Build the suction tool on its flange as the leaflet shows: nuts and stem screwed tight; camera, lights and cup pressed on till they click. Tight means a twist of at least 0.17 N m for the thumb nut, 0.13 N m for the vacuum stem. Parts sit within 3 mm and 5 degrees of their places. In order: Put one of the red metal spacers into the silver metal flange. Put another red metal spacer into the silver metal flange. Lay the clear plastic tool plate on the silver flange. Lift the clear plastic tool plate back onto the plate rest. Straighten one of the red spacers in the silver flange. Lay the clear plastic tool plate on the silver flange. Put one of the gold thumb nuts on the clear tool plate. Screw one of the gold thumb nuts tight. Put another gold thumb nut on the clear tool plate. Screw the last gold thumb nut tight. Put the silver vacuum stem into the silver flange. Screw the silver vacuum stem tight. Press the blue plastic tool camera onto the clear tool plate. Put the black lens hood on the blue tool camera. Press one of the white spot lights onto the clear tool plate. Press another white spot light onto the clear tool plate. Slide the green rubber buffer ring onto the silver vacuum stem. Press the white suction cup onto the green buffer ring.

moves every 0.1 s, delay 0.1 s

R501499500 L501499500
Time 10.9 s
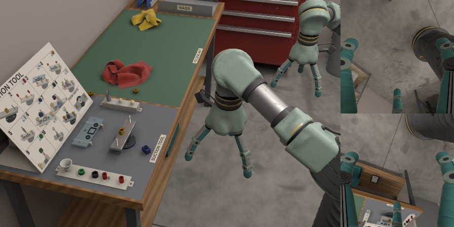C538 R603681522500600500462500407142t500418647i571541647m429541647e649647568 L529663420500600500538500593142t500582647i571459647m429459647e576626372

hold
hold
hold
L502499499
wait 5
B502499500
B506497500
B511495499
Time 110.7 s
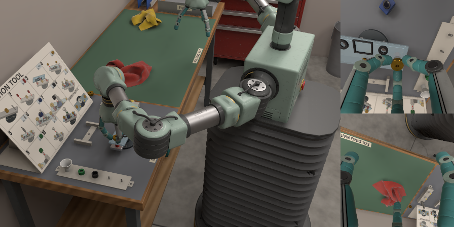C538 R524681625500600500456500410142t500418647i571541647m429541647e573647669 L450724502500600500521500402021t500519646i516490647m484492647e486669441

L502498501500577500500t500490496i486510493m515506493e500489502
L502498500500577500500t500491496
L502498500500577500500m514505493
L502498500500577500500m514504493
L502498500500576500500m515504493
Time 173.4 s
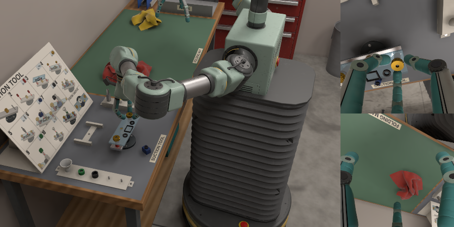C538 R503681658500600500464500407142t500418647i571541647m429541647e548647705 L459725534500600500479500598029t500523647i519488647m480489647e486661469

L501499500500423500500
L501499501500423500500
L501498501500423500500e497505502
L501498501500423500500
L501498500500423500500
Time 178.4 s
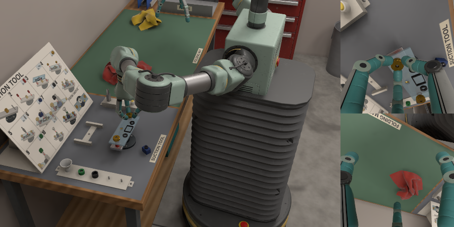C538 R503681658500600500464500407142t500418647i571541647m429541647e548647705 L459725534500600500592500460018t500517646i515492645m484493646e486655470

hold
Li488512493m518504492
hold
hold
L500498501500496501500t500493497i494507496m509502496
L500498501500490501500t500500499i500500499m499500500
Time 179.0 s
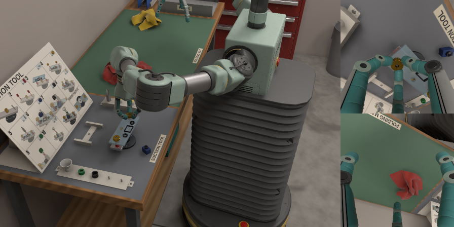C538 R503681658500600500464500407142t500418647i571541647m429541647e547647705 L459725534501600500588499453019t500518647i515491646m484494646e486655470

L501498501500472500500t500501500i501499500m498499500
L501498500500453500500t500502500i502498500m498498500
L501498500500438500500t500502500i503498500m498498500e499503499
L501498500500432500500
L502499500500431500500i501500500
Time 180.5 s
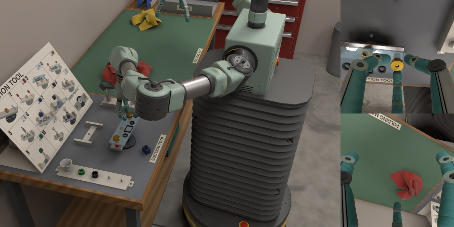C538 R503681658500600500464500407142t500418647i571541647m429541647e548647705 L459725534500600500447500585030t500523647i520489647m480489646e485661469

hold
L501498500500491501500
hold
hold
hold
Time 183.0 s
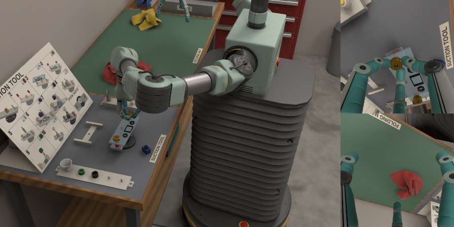C538 R503681658500600500464500407142t500418647i571541647m429541647e547647705 L459725533501600500598499481018t500516646i511485646m485499644e486655470

L500497503t500493497i495512496m508497497
L500495503t500499500i499500500m500501500
Lt500501500i501499500m499499500
L500495502t500502499i503499500m498498500
L501495501t500503499i505499500m498497500
L501495501t500505499i507499500m496494500
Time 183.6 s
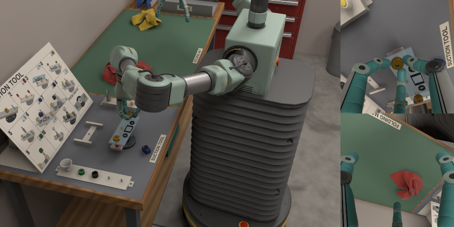C538 R503681658500600500464500407142t500418647i571541647m429541647e548647705 L459724534501600500598499480025t500521646i513484646m481498645e486655470

L502492500t500505500i507501501m495492501
L501488501500498500500i506503501m498491501
L499482504500489500500
L495479510500478500500i503502500
L489479520500462500500i502501500m500498501
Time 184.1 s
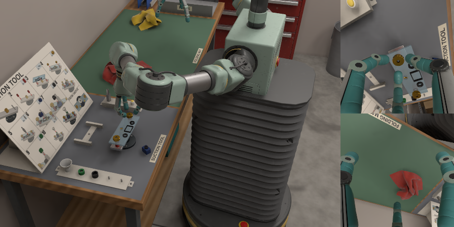C538 R503681658500600500464500407142t500418647i571541647m429541647e548647705 L458720534501600500599499486034t500526646i520486647m478489646e486654470

L483482529500449501500e481487530
L480487535500440500500e477489536
L478491538500436500500
L478494538500434500500
L478496538500434500500
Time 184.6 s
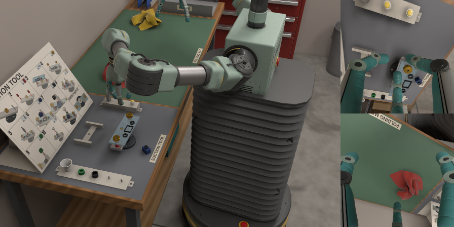C538 R503681658500600500464500407142t500418647i571541647m429541647e547647705 L450714547501600500581499559035t500526646i522487646m478488647e480649481

L478497538500434501500
L477499539500434501500
L477501539500434501500
L478504538500434501500
L479508536500437501500
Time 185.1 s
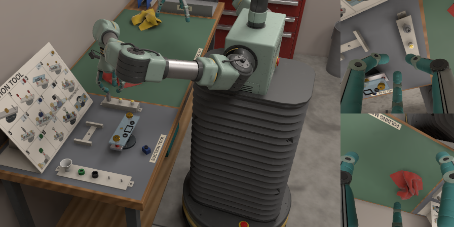C538 R503681658500600500464500407142t500418647i571541647m429541647e548647705 L440714563501600500498500600035t500526646i522487646m478488647e471650498

L481512532500442501500
L487514524501454501500
L492514514501468501500
L497510506501483501500
L499505501500493500500
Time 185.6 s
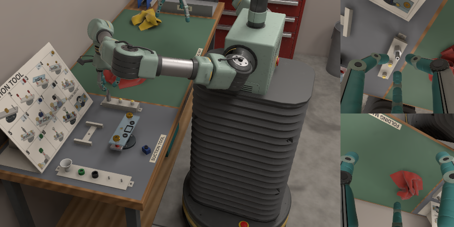C538 R503681658500600500464500407142t500418647i571541647m429541647e548647705 L433720574500600500433500574035t500526646i522487646m478488647e465656511

L501500500500498500500
hold
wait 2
L501503499t500499499i498501499m503501499
L501509499t500494498i493505497m508504497
L501516499500499500500t500499500i498502499m503501499
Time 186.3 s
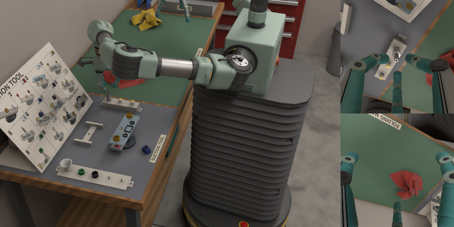C538 R503681658500600500464500407142t500418647i571541647m429541647e548647705 L433721574500600500431500573035t500525646i522487646m478488647e465656511

L501521499t500495498i493504497m507504497
L501523499t500501502i502499502m497499502
L501522499500499500500t500498499i497501499m503502499
L501517499t500494498i493504497m508505497
L501511499t500501501i503498501m497498501
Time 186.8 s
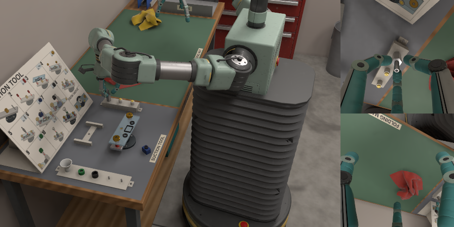C538 R503681658500600500464500407142t500418647i571541647m429541647e548647705 L433730574500600500430500572024t500521646i517490645m483491645e464662511

Lm495497502
Li507496504m492495503
Li503498502
L501499500m499499501
hold
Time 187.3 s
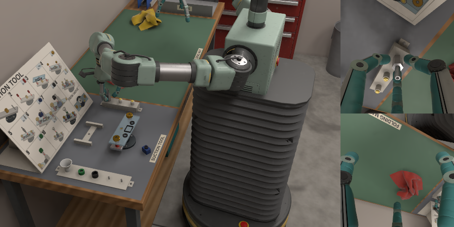C538 R503681658500600500464500407142t500418647i571541647m429541647e548647705 L433733574500600500430500571031t500523647i520488647m480488647e464663511

hold
Lt500494500i495503500m505503500
hold
Lt500494500i495503500m506503500
Lt500494499i495503499m506503499
Lt500494500i495503500m505503500
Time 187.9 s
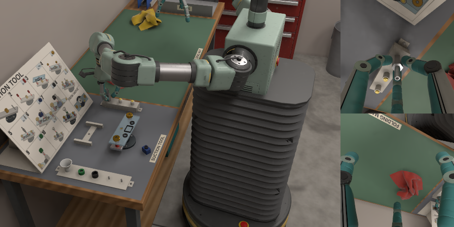C538 R503681658500600500464500407142t500418647i571541647m429541647e548647705 L433733574500600500430500571019t500517647i516491647m485491647e464663511

Lt500494500i495503500m505503500
Lt500498499i497502498m503502498
Lt500494496i492505494m509505494
Lt500490494i487508491m513508491
Lt500489494i486508492m514508492
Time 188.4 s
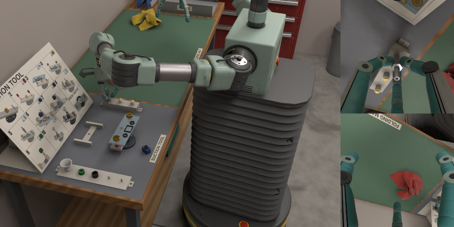C538 R503681658500600500464500407142t500418647i571541647m429541647e548647705 L433733574500600500430500571013t500514647i513492646m488493646e464663511

L501496499m513508493
L501492499
L501486500
L501481500
L502477497500493500500
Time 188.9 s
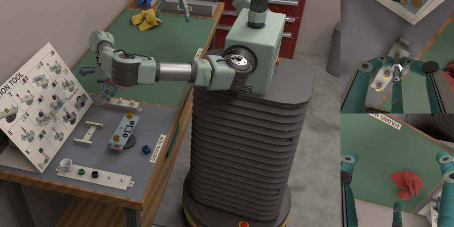C538 R503681658500600500464500407142t500418647i571541647m429541647e548647705 L433730574500600500430500571013t500514646i513492646m488493646e464662511

L504474492500482500500
L506474484500468500500
L509476476500457501500
L511480470500449500500
L513483466500445500500
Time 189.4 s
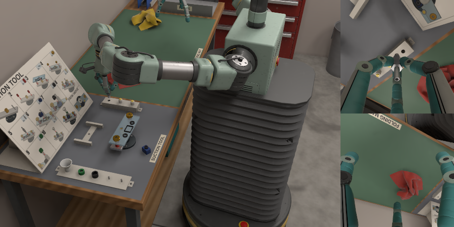C538 R503681658500600500464500407142t500418647i571541647m429541647e548647705 L435721569500600500409500541013t500514646i513492646m488493646e466657506

L513486465500444500500e512496469
L513487465500443500500e512499470
L513488465500443500500e513501470
L513490465500443499500e513505470
L513490465500443500500
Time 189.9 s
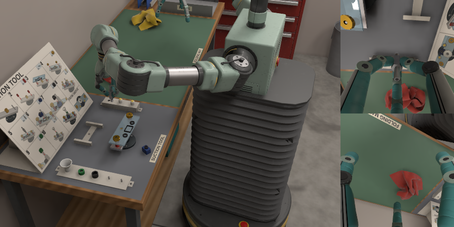C538 R503681658500600500464500407142t500418647i571541647m429541647e548647705 L441715553499600500411500454013t500514646i513492646m488493646e472657489

L513491465500443500500
L513492465499443500500
L513493465500444499500
L513493465500444499500
L513494465500444500500
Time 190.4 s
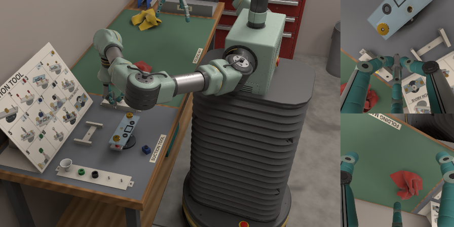C538 R503681658500600500464500407142t500418647i571541647m429541647e548647705 L446712538500600500473500404013t500514646i513492646m488493646e480660476

L513495465500443500500
L513497465500443500500
L513500466500444499500
L513504467500447499500
L510508473500455500500
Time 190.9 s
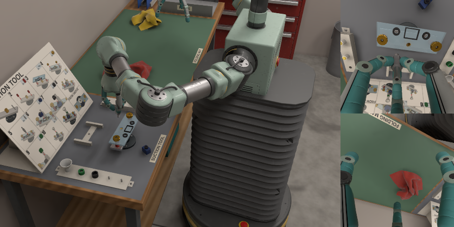C538 R503681658500600500464500407142t500418647i571541647m429541647e548647705 L451712523500600500552500414013t500514646i513492646m488493646e488665465

L508510482499466500500
L505509491499479500500
L503505497
hold
L501499500
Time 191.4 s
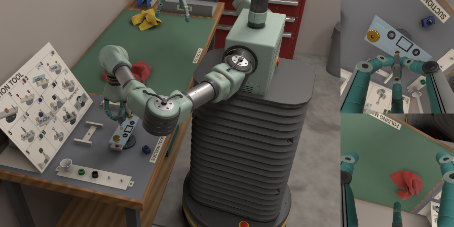C538 R503681658500600500464500407142t500418647i571541647m429541647e547647705 L452716518500600499576500435013t500514646i513492646m488493646e492668461

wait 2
L501501500500500501500
L502504500
L502506500
L502506500e500499500
L502507500
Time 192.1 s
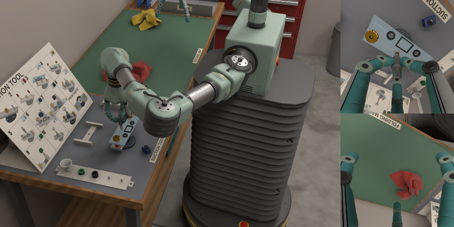C538 R503681658500600500464500407142t500418647i571541647m429541647e547647705 L453717518499600500576500435013t500514646i513492646m488493646e492669461

L501508501
L501508501
L501507500
hold
L501501500
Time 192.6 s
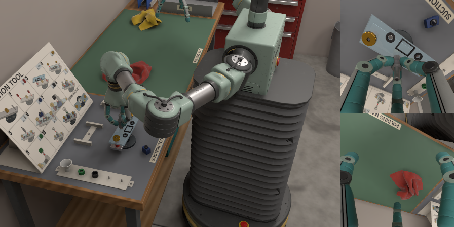C538 R503681658500600500464500407142t500418647i571541647m429541647e547647705 L453721518499600499576500435013t500514646i513492646m488493646e492669461

hold
hold
L501500500499525500500
L501500500500549501500
L501500500500570501500
L501500500500576500500i488507493
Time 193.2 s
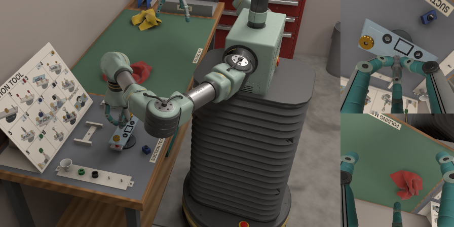C538 R503681658500600500464500407142t500418647i571541647m429541647e547647705 L453721518499600499560500420012t500514646i513492646m488493646e492669460

L500500500500578500500
L500500500500578500500e500494501
L500500500500578500500
L501500500500578501500
L501499500500578500500
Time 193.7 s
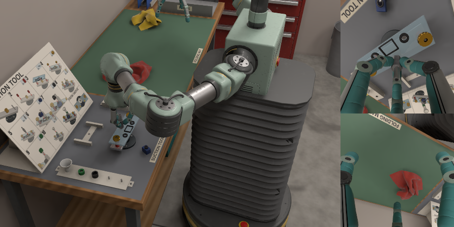C538 R503681658500600500464500407142t500418647i571541647m429541647e547647705 L452721518499600501447501415012t500513646i513492646m488493646e493667460

L501499500500578500500
L500499501500578500500
L501500501500577501500e498492503
L501499501500577501500
L501499500500577501500
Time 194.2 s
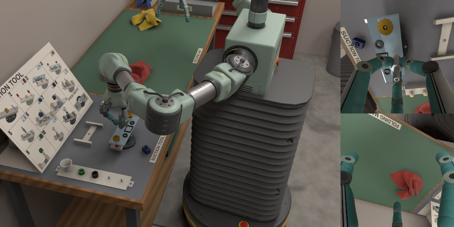C538 R503681658500600500464500407142t500418647i571541647m429541647e547647705 L452721518501600502401500511013t500513646i513492646m488493646e493665460

L501499501500577500500
L501499500500577500500
L501499500500577500500i489508494m514507492
L501499500500578500500
L501499500500578500500e498491504
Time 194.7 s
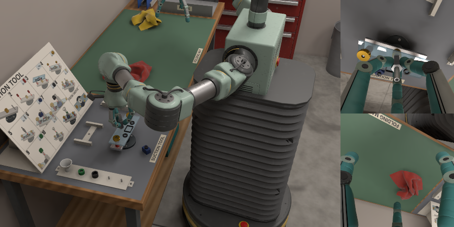C538 R503681658500600500464500407142t500418647i571541647m429541647e547647705 L453721518502600500466500594013t500513646i513492646m488493646e493663461

L501499500500577500500
L501499500500577501500
L501499500500577500500
L501499500500578500500
L501499500500577500500
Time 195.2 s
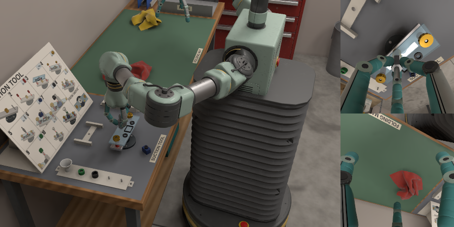C538 R503681658500600500464500407142t500418647i571541647m429541647e547647705 L453721518501600499562500579013t500514646i513492646m488493646e493661462

L501499500501577500500e500493502
L501499500500573500500
L501499500500553500500
hold
L501499500500510500500
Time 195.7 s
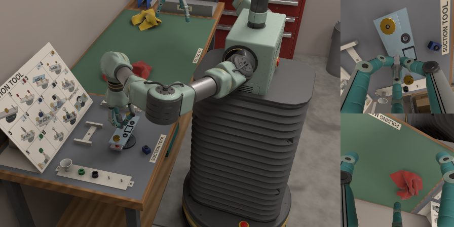C538 R503681658500600500464500407142t500418647i571541647m429541647e547647705 L453722518499600498598500481013t500514646i513493646m488493646e494659461

hold
hold
hold
L501499501500496500500t500495497i494504497m507504496
L501499501500489500500t500501500i499500500m501500500
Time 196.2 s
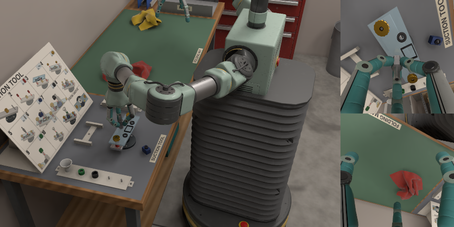C538 R503681658500600500464500407142t500418647i571541647m429541647e547647705 L453722518499600498597500477013t500514646i513493646m488493646e494659461

L501499501500469500500t500501500i501499500m499499500
L501499501501448500500t500502500i502498500m498499500
L501499500501432500500t500503500i503498500m497498500
L501499500501426500500t500505500i505497500m494498500
L501499500501424500500t500506500m494498500e499504500
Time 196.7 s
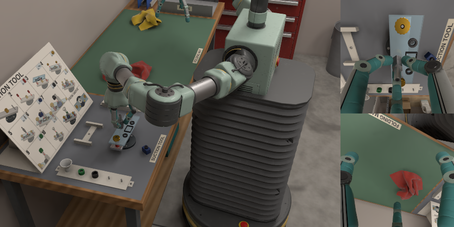C538 R503681658500600500464500407142t500418647i571541647m429541647e547647705 L453722518501600499593500536020t500518647i516491646m485490647e493660461

L501499500500424501500t500504500i502498500m496499500
L501498500500424501500
L501498500500424500500
L501499500500424500500
L501498500500424500500
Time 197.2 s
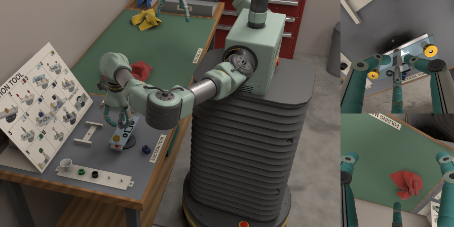C538 R503681658500600500464500407142t500418647i571541647m429541647e548647705 L452722518501600500499500600028t500522647i519489646m481489647e493663461

L501498501500424500500e498503501
L502498501500423500500
L502498501500423500500
L501499500500424500500
L501499500500424500500
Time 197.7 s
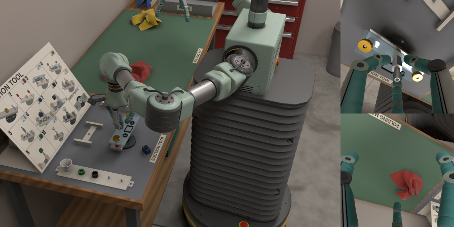C538 R503681658500600500464500407142t500418647i571541647m429541647e547647705 L453722518500600501410500544028t500522647i519489646m481489647e493665460

L501499500499424500500e497503502
L501498501499424500500
L501498501499424500500
L501498501500424500500
L501499500500423500500
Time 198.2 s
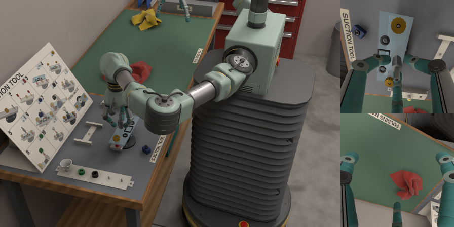C538 R503681658500600500464500407142t500418647i571541647m429541647e547647705 L452722518500600500420500440028t500522647i519489646m481489647e493667461

L501499500500423500500e499502500
L502499500500424500500
L502498500500424500500
L502498501500428500500
L501499501500448500500
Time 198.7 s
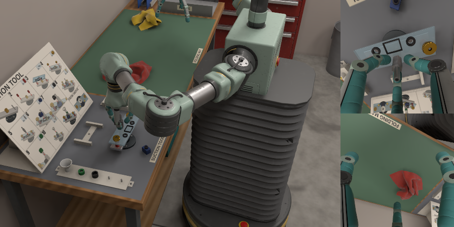C538 R503681658500600500464500407142t500418647i571541647m429541647e547647705 L453722518500600500517500401028t500522647i519489646m481489647e493669460

L501499501500472500500
hold
L501498500
hold
hold
L501499500500502500500t500492500i493504500m508504500
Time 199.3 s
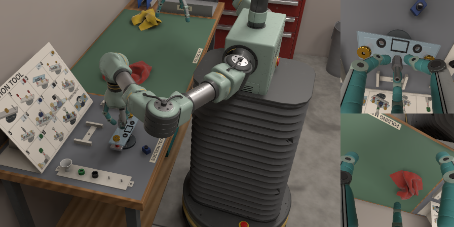C538 R503681658500600500464500407142t500418647i571541647m429541647e547647705 L452722518500600500540500409028t500522647i519489646m481489647e492669461

L501499500500504500500t500498499i498502499m503501499
L501499500500508500500t500494498i493504497m508504497
L502498500500515500500t500495500i496503500m505503500
L502498501500533500500t500497501i498501501m503502501
L502498501500552500500t500500501i503499501m497499501
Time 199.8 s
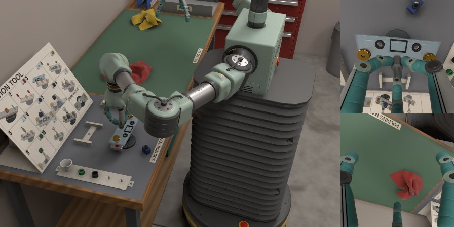C538 R503681658500600500464500407142t500418647i571541647m429541647e547647705 L452722518500600500524500403015t500516647i514491647m487493647e492669460

L501499500500565500500t500499498i497503497m504502497
L501499500500570501500t500495496i492506495m510504494e500494501
L501499500500572501500t500491495i487508493m515506492
L501498501500572501500i488507494
L501498501500572500500
